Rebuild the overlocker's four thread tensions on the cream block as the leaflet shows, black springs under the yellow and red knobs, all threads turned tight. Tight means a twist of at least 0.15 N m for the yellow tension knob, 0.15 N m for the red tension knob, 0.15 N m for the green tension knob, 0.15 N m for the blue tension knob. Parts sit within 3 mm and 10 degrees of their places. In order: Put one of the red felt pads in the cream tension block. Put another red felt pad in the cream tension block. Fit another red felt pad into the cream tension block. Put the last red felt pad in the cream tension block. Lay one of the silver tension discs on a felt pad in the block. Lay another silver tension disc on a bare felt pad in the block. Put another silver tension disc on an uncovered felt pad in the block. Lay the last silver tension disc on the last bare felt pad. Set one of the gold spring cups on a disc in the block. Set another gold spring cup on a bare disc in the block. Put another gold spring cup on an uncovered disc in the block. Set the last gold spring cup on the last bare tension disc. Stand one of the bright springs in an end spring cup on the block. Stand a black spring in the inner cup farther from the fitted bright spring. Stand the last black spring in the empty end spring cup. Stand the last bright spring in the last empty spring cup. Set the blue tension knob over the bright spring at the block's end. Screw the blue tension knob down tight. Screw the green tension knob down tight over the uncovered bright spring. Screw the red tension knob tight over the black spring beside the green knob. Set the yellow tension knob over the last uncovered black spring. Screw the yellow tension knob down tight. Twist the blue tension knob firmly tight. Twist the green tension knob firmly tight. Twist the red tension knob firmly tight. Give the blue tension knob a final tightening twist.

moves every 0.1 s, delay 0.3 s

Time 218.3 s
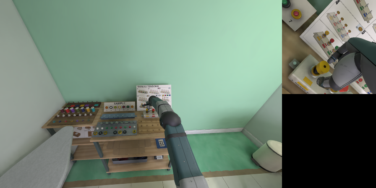C532 R516671443500600499487501599025t515521624i513577626m507543574e536592331

hold
R501500500
R502499500
R502499500
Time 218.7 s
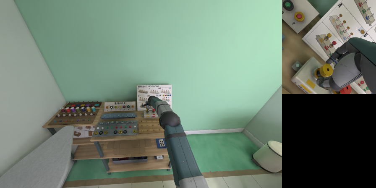C532 R516671443500600500487500599023t515520624i515573626m507543574e535592331

R502500497
R502500492
R505499491500501500500
R511500493500502500500
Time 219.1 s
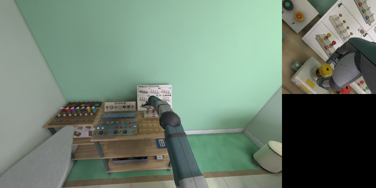C532 R516671442500600500487500599023t515520624i515573626m507543574e535592331

R514501494500502500500i500496499
R512500490i500494499
R506499488i500493499
R500500487
